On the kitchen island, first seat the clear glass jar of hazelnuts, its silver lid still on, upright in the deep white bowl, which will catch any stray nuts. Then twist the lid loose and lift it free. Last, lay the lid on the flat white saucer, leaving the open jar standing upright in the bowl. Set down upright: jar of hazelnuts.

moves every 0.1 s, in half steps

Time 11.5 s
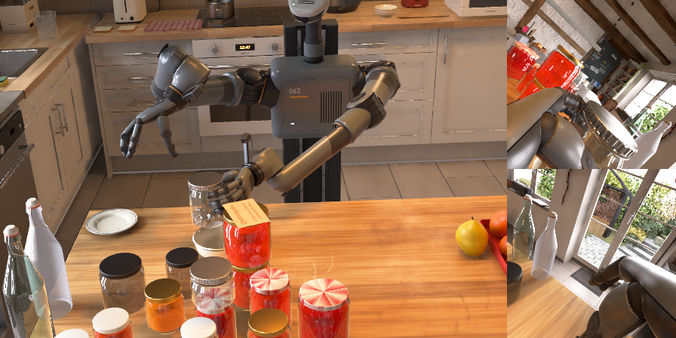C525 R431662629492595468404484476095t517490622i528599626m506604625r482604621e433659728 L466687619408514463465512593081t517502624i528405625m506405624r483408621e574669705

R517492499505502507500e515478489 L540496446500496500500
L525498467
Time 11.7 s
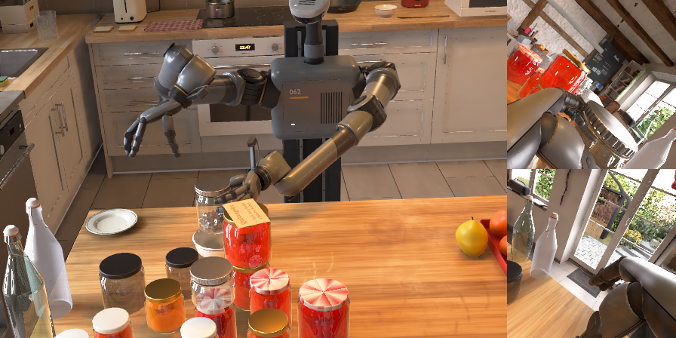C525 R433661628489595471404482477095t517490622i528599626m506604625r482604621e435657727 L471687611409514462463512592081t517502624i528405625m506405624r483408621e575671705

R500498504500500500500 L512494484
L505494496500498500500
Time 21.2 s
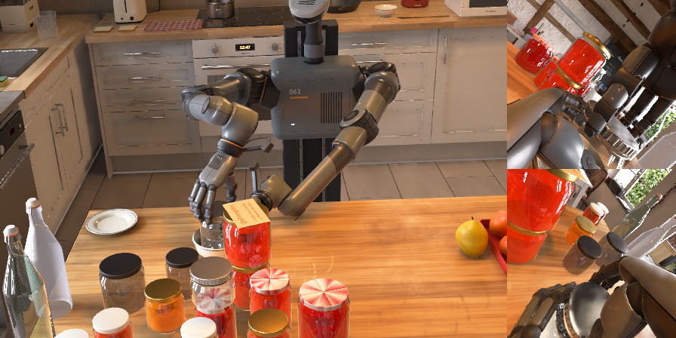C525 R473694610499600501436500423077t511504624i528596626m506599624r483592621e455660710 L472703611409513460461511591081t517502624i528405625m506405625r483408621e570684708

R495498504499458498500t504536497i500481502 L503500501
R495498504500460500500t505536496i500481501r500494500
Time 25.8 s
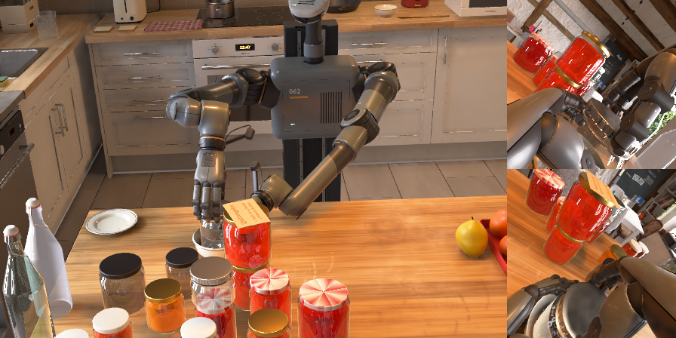C525 R471692611499600501484501401077t517501624i528594625m506595625r483592621e446664716 L472703611409513461463511592081t516502624i528405625m506405625r483408621e571683708

R500488500
hold
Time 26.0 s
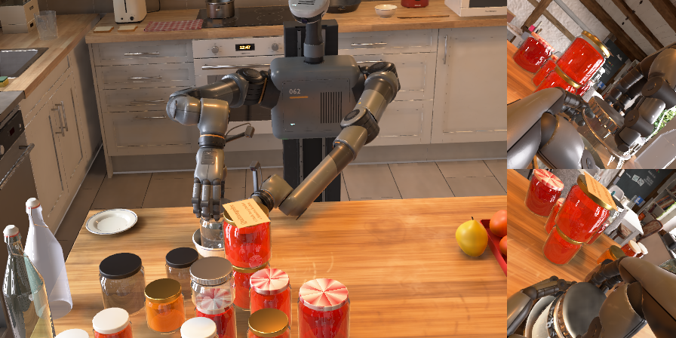C525 R471690611499600501484501401077t517501624i528595625m506595625r483592621e446664716 L472703611409513461463511592081t516502624i528405625m506405625r483408621e571683708

R500498500
hold
Lt503461497i499524500r500507501
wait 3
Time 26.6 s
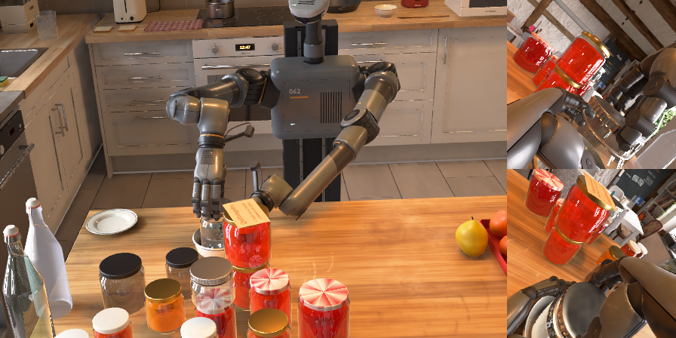C525 R471690611499600501484501401077t517501624i528595625m506595625r483592621e446664716 L472703611409513461463511592081t517502623i528405625m506405625r483408622e571683708

R499502498 Lt503460498i499524501r500506500
hold
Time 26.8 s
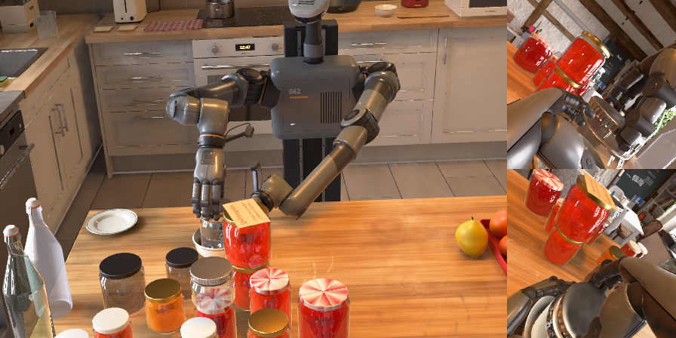C525 R471691611499600501484501401077t517501624i528595625m506595625r483592621e446664716 L472703611409513461463511592081t517502624i528405625m506406625r483408622e571683708

hold
hold
L500498500
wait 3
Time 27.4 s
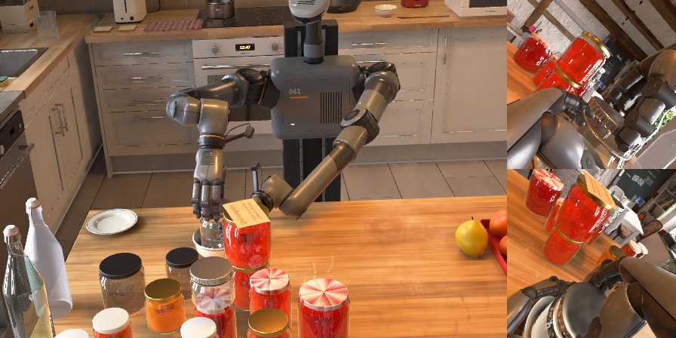C525 R471691611499600501484501401077t517501624i528595625m506595625r483592621e446664716 L472703611409513461463511592081t517503624i528406625m506406625r483408621e571683708

R500496500 L500500500t501476501i499514501m500507500r500504500
R498490501 Lt500496500i500502500m500501500r500501500
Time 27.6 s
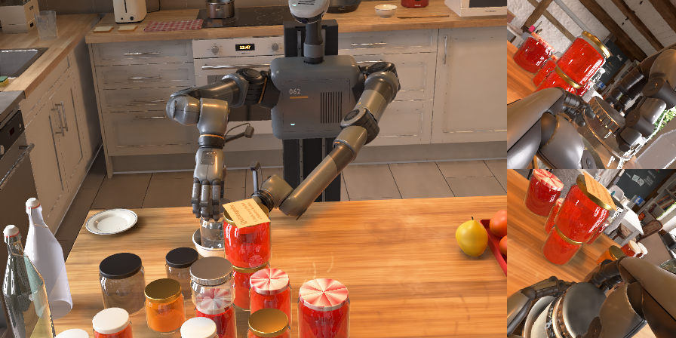C525 R471690611499600501484501401077t517501624i528595625m506595625r483592621e446664716 L472703611409513461463511592082t517503623i528405625m506406625r483408621e570683708

R493478505499502498500 Lt500501500i500499500m500499500r500499500
R483468512496506500500 Lt500501500i500498500m500498500r500498500
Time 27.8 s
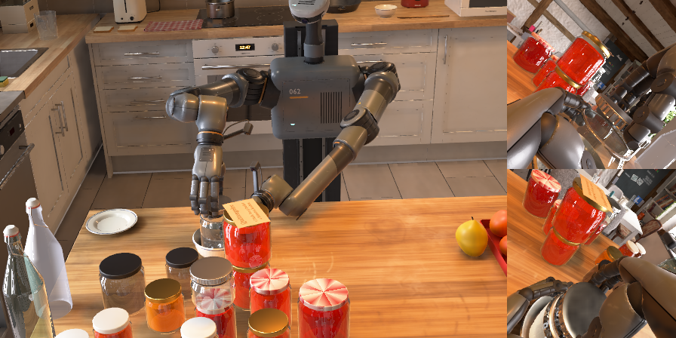C525 R470688611500600500483500401077t517501624i528595625m506595625r483592621e446663716 L472703610409513461463511592085t517506623i528404625m506405625r483408621e570683708

R462464523490512502500 L501500502t500501500i500498500m500498500r500497500
R440468537486516502500 Lt500501500i500498500m500497500r500497500
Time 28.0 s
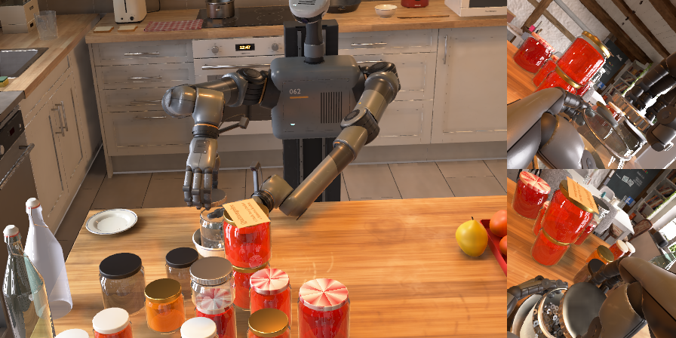C525 R465684614499600496478495403077t517501624i528595625m506595625r483592621e442661719 L472703611409513461463511592087t517506623i528403625m506404625r483406621e570683708

R420476548483520501500 Lt500505500i501494500m500492500r499488500
R409486553483524501500 Lt500508499i501492499m500490500r499488500
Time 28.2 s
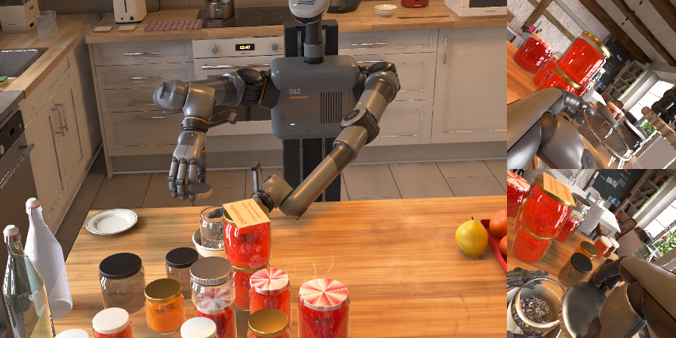C525 R455681619497599489470489405077t517501624i528595625m506595625r483592621e435661726 L472703611409513461463511592095t516510623i529398625m506399625r483400622e571683708

R408504553489526500500 Lt500505499r499489499
R409520551496526500500 Lr499489498
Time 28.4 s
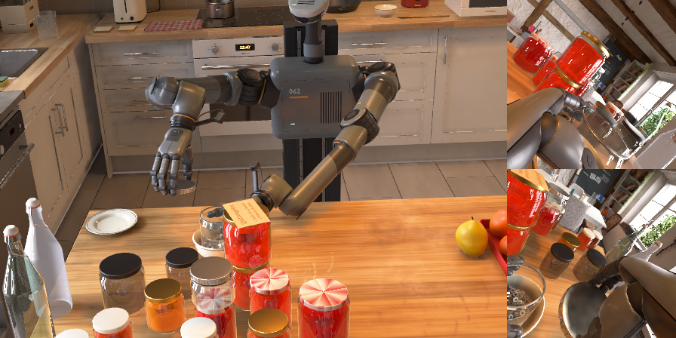C525 R445683625496599485461485409077t517501624i528595625m506595625r483592621e429660734 L472703611409513461463511592096t516513622i529394624m506394625r482393621e571683708

R412534547502524499500 Lr499492498
R412544547505524498500 Lr500500499
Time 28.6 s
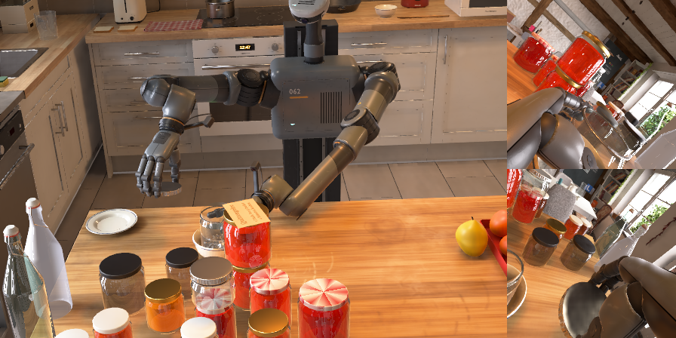C525 R436687630495599487453486413077t517501624i528595625m506595625r483592621e425660741 L472703611409513461463511592096t516513622i529394624m506393625r481388620e571683708

R412548549505524498500 L503500503r500505501
R412548549505524498500 L507500506
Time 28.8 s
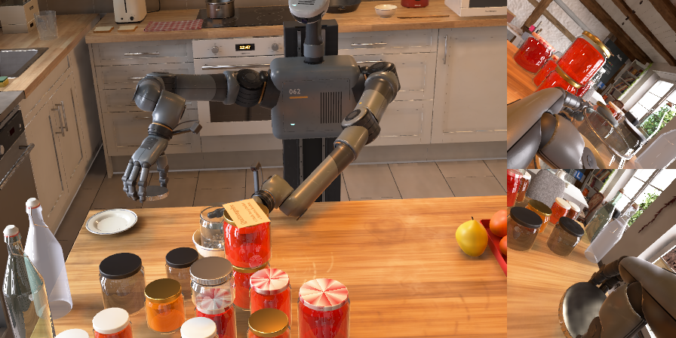C525 R426692636495599489445488417077t517501624i528595625m506595625r483592621e422659747 L473704611409513461463511592096t516513622i529394624m506393625r482391620e571683707

R414548548507524497500t502538496 L518498507
R416550548507524497500 L529498511
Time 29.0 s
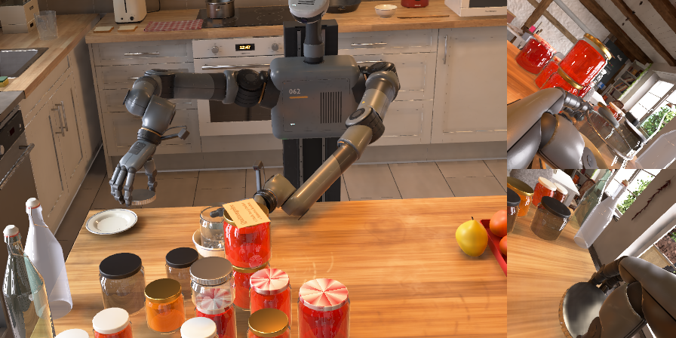C525 R419696640496600491439490421077t517502624i528595625m506596625r483592621e421659751 L474703612409513461463511592096t516513622i529394624m506393625r482392621e574682706

R417550545509520496500 L538496516r500501500
R423548543509518496500 L544494520
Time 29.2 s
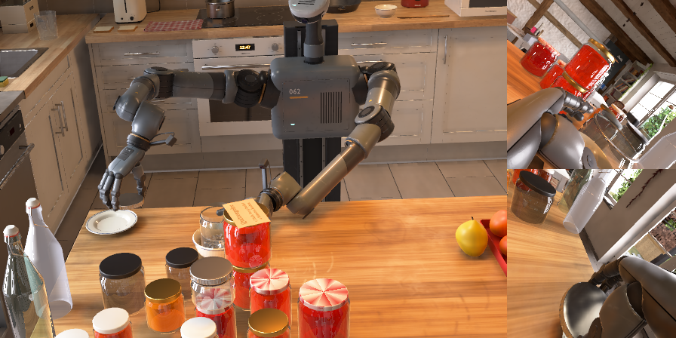C525 R408703646497600495432495427077t515502624i528595625m506596625r483592621e420658755 L479703614409513461462511592096t516513622i529394624m506393625r482393621e580679704

R431548537509516496500 L546490521
R444548531507512497500t505537497i498476500 L547486523
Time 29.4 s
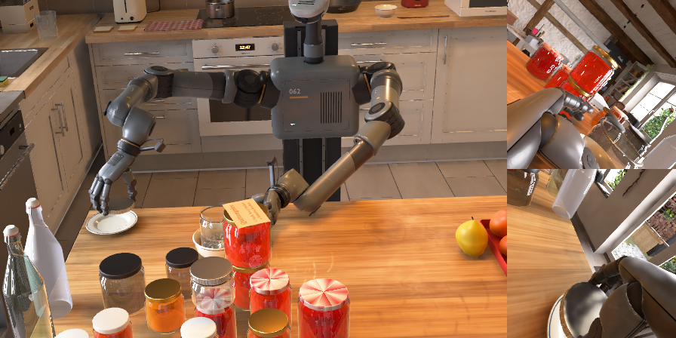C525 R401708650499600499428498431077t515502624i528595625m506596625r483592621e419659757 L484702616409513461462511592096t516513622i529394624m506393625r482393621e587677702

R461542521505508498500 L547478528
R479534511 L547468532
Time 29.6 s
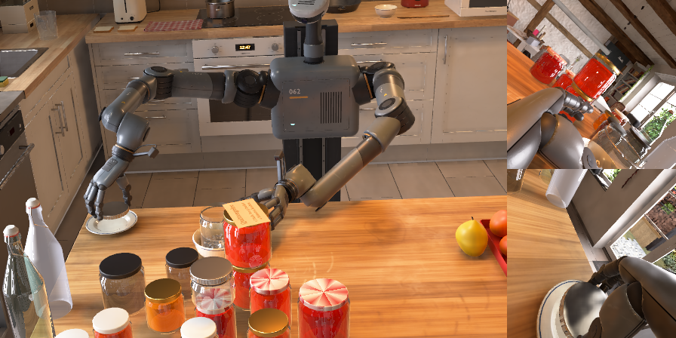C525 R398712652499600500426500433077t516502624i528595625m506596625r483592621e419659758 L488700618409513461462511592096t516513622i529394624m506393625r482393621e594673701

R493522505502502499500 L548460536
R499512503 L546456536
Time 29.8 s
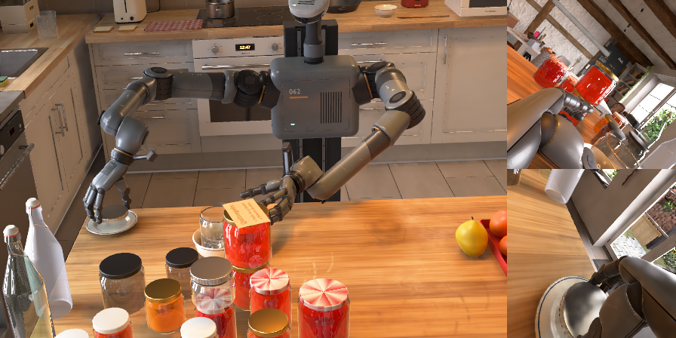C525 R397715652500600501426500433077t516502624i528595625m506596625r483592621e419660758 L495695623409514461462511592096t516513622i529394624m506393625r482393621e601669701

L540460533
L532466528
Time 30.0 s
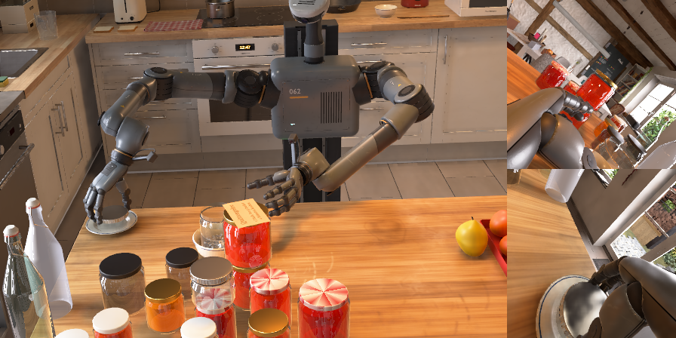C525 R397715652500600501426500433077t516502624i528595625m506596625r483592621e419660758 L499691627409513461462511592096t516513622i529394624m506393625r482393621e607664702

L521478517
L510488509
